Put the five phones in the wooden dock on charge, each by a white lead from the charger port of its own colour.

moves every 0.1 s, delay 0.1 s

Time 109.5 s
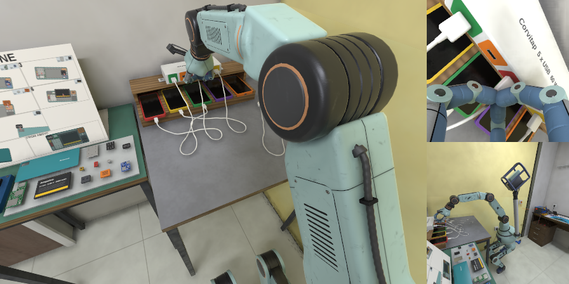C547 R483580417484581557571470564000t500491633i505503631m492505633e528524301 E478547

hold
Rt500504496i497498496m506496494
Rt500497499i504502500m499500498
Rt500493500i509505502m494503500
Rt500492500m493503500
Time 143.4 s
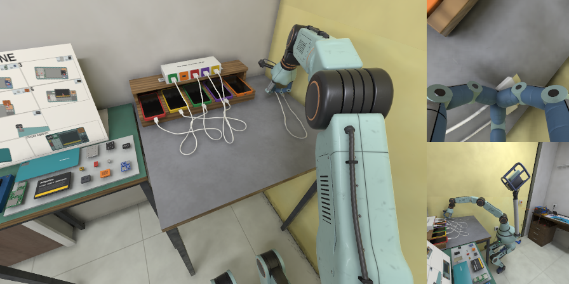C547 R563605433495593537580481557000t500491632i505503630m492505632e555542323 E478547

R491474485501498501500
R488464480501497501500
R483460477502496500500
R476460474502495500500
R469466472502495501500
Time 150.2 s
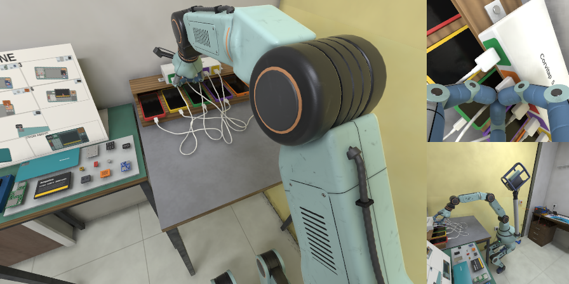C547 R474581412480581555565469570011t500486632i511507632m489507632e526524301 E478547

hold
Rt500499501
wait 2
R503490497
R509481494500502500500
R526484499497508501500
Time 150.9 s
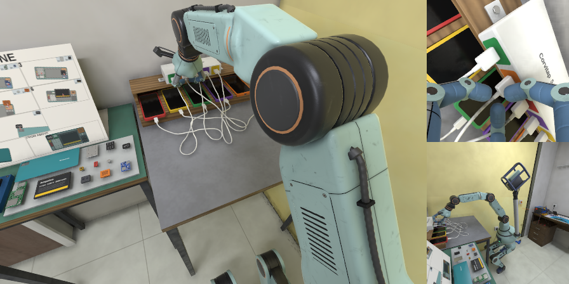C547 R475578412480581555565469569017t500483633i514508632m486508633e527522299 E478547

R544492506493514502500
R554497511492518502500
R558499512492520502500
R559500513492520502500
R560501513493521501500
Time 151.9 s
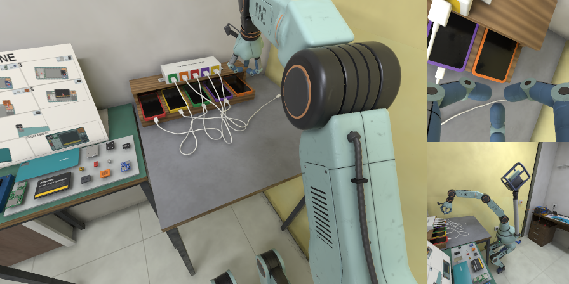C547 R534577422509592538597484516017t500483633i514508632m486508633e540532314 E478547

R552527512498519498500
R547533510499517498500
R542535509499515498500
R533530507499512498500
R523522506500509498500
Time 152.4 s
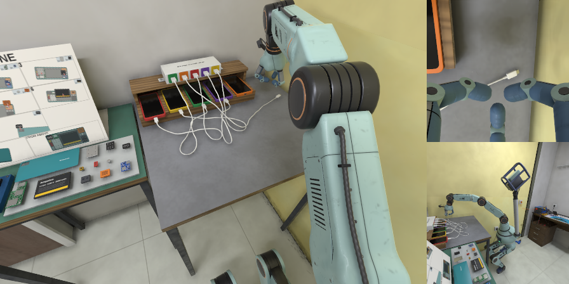C547 R561594428522593529597482484017t500483633i514508632m486508633e547542323 E478547

R511510503
R504503500
R500501499500501500500
R500500500
hold
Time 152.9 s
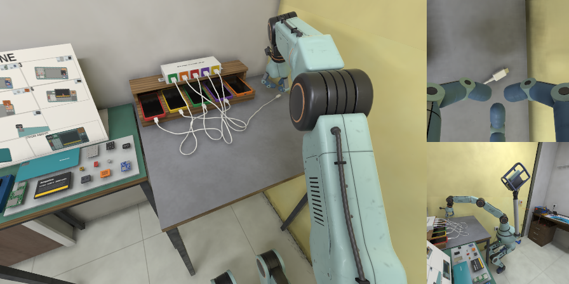C547 R565598429525593528596481477017t500483633i514508632m486508633e548544324 E478547

R500500500
R500501500
R502509502500502500500
R504518504500504500500
R505523505500505500500
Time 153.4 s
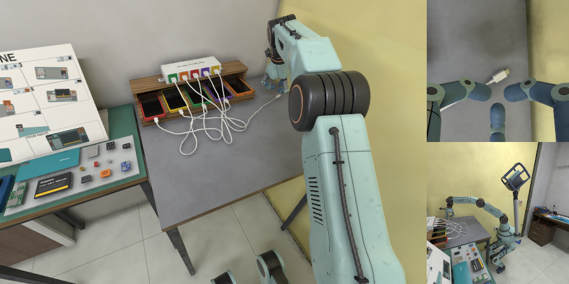C547 R566602430526593527595481475017t500483633i514508632m486508633e548546326 E478547

R505525504500505500500
R504521503
R501514501
R500507500
hold
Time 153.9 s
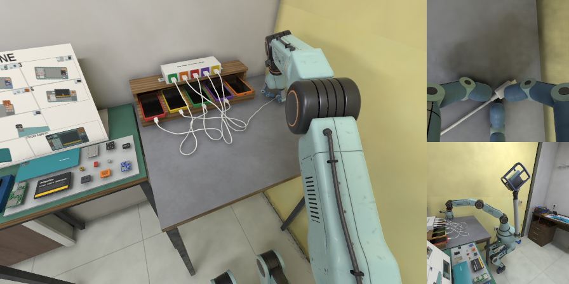C547 R568611431527593526594481470017t500483633i514508632m486508633e549549328 E478547

hold
R500502500t500506500i496497500m505498500
R501504500
R501505500m504497500
R501506500t500504500i496498500m504497500
R500507500t500499500m504497500
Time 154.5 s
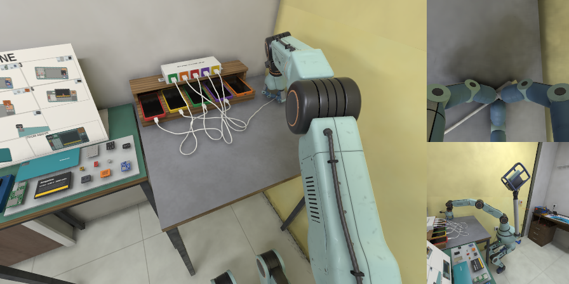C547 R568612431527593526594481470007t500489632i511506632m491506632e549549328 E478547

R500508501t500499500i496498501m500499500
Ri496498501
R500508501m499500500
Ri497498501
Rt500501500i501500501m501499499
Rt500503498i498499499m504497497
Rt500506496i495497497m508495494
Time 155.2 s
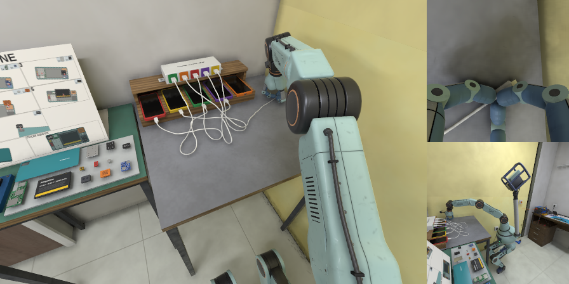C547 R568612431527593527594481470003t500489632i507504630m491506632e549549328 E478547

Rt500509494i490494493m512492490
R500502501
R500498501
R500494501m511492491
R501489500t500507496i492496496m510493493
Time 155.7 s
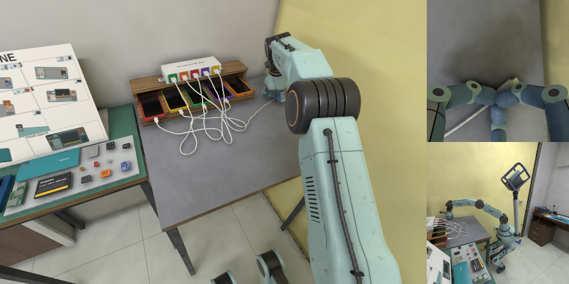C547 R568611431527593526594481470000t500491631i506503629m493505631e549549328 E478547

R501485500t500505497i494497497m508495495
R500483500m508495494
R500490500t500506496i493497495m509495493
R500496500
hold
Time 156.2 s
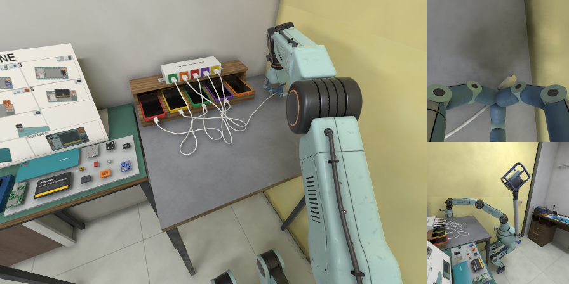C547 R568605431527593526594481470000t500491632i506503630m493504632e549549328 E478547

hold
R499498500500493501500
R497496501500485502500
R497493501501477503500
R496492502503472503500
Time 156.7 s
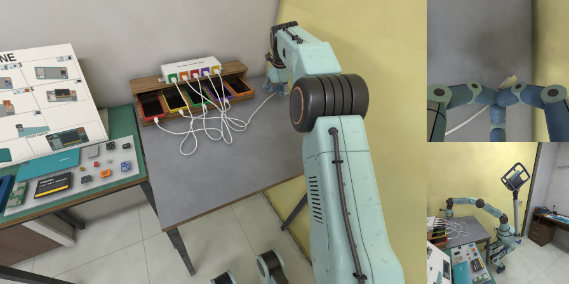C547 R567603431518593531598484491000t500491632i506503630m493505632e550544325 E478547

R495492501504472503500t500507495i492496494m510494492
R493491499505471502500t500508495i490495493m511493491
R489487493506471501500t500509494i489494492m512492490
R483484486507473500500
R473485474508475500500m513492490
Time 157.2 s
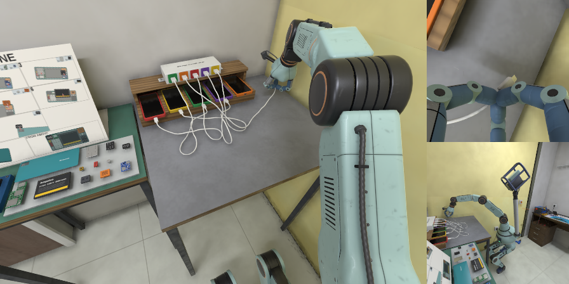C547 R560597429496589545590484541000t500491632i506503631m493504632e552532315 E478547

R465489464508477499500t500510493m513492489
R460494459508479499500
R460502461508480499500
R467511474507484498500
R475517490504489499500
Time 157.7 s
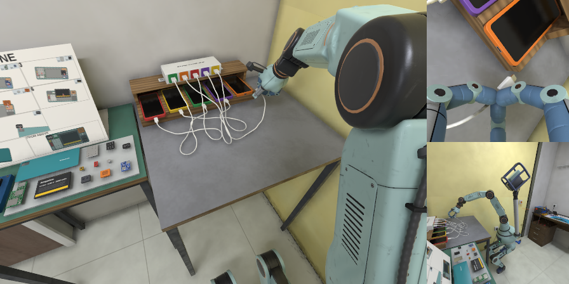C547 R540595411480581554569472567000t500491632i506503631m493504632e545516295 E478547

R484518503501495500500t500508494i490495493m511493491
R492516509500498500500t500507496i492496495m510494493
R497509507
Rt500507495
R500500500t500508495m510494492
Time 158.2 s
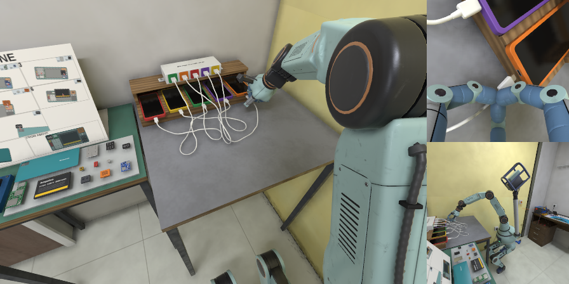C547 R535602413477581554565471571000t500491633i506503631m493504633e545518298 E478547

hold
R500500500500501500500
R500500502501502500500
R499500503502504500500
R498500504
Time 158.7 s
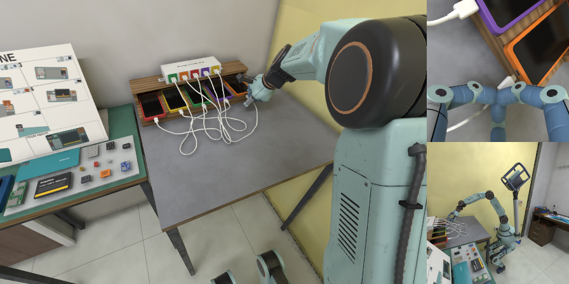C547 R535602414479580556567471568000t500492633i506503632m493505633e544518298 E478547

R497500504
R498500504
R498500504
R498500504
R498501505t500509494i490495493m512493491
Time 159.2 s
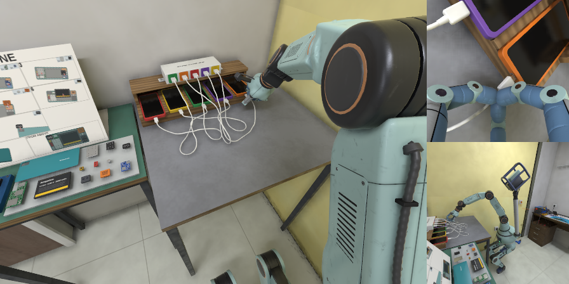C547 R534602416479580556568470567000t500492633i505503631m493505633e544519300 E478547

R498501504t500510493i489494491m513492489
Rt500511492i488493490m514491488
hold
hold
R498500505
R497500507
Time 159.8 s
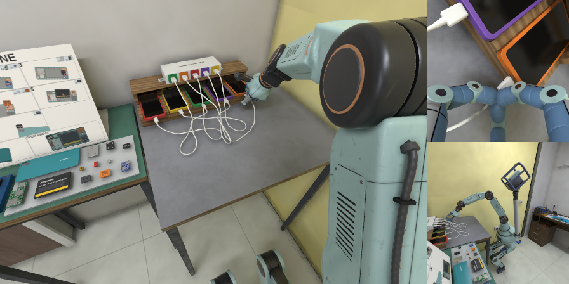C547 R534602416479580556568470567000t500492633i505503631m493505633e544520300 E478547

R497501508
R496500509
R496500509
R497500507
R499500502
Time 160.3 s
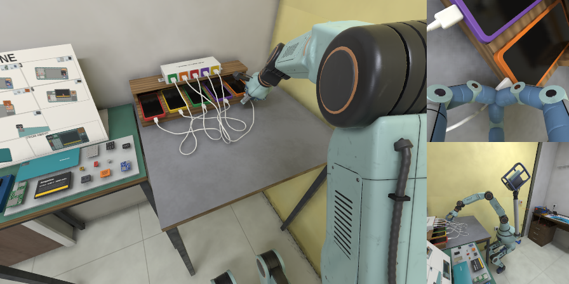C547 R533602418479580556568471568000t500491633i505502631m491503633e544520302 E478547

R501500498
R501501497
hold
Rt500508494i492495493m512494491
hold
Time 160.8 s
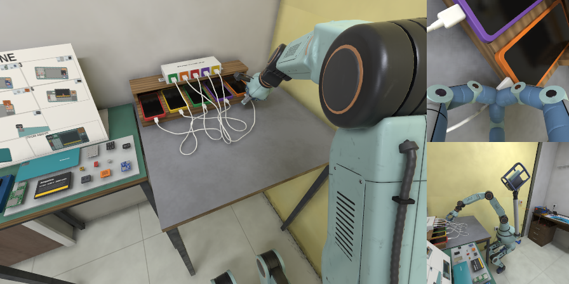C547 R534602417479580556568470567000t500491633i505503632m492504633e544520300 E478547

Ri492495494m511494492
Rt500504496i496498496m507497494
Rt500498498i503502499m500501497
Rt500493499i509505501m494504499
Rt500492500m493505500
Ri507504502
Rm497502501
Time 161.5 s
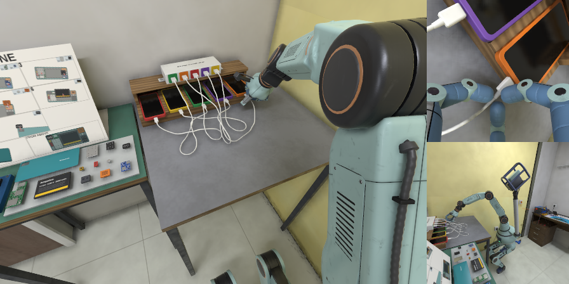C547 R534602416479580556568470567015t500484633i513507632m487508632e544520300 E478547

hold
hold
Rt500501500
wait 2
R501490497t500488501i510506500m490506500
R503480492t500482504i521512509m479512509
R507472484t500479510i520512511m480511511
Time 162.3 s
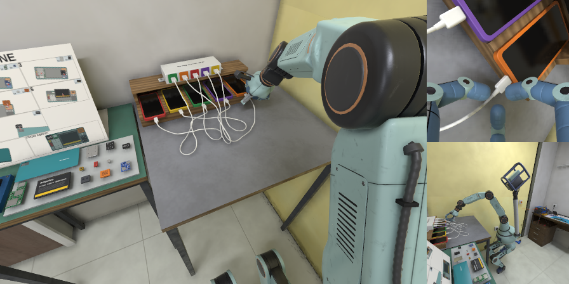C547 R535598415479580556568470567035t500474634i522513635m478513635e544518297 E478547

R509467477500501501500t500484509i514508509m486508509
R505463471499504503500t500491506
R498459468498508507500
R488459467497513511500
R481459467496517514500
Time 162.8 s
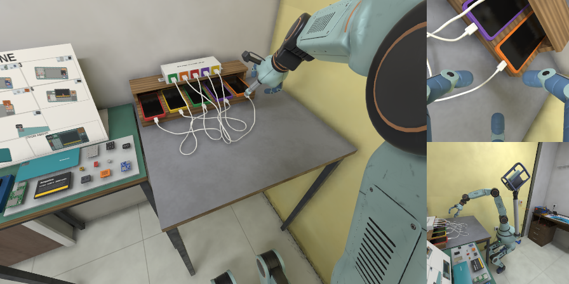C547 R535577399478579558578479559066t500459644i535521644m464521643e543508278 E478547

R476460468496519515500
R474460468495520516500
R473460469495520517500
R473461469495520518500
R474461469495519518500
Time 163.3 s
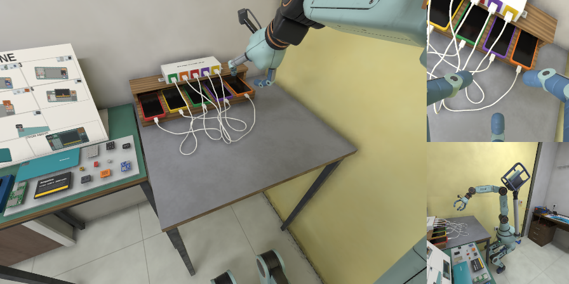C547 R520554381476576560596511525066t500459643i535521644m464521643e543503257 E478547

R475463471495518517500
R479470477496515514500
R486480484497510510500
R493489492498506506500
hold
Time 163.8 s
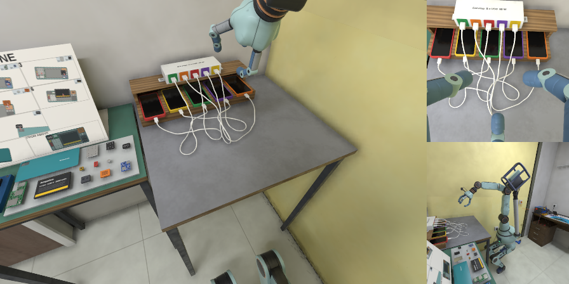C547 R511540370474574561594533501066t500459643i535521644m464521643e547503247 E478547

hold
hold
R500500500
hold
hold
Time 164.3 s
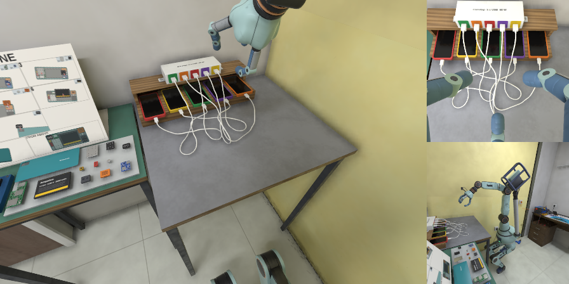C547 R511540370473574561594533501066t500459643i535521644m464521643e547503247 E478547

hold
hold
hold
hold
hold
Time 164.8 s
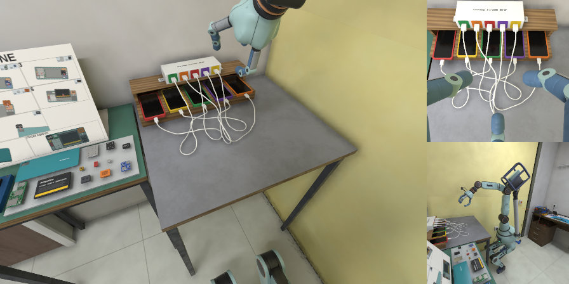C547 R511540370473574561594533501066t500459643i535521644m464521643e547503247 E478547

done
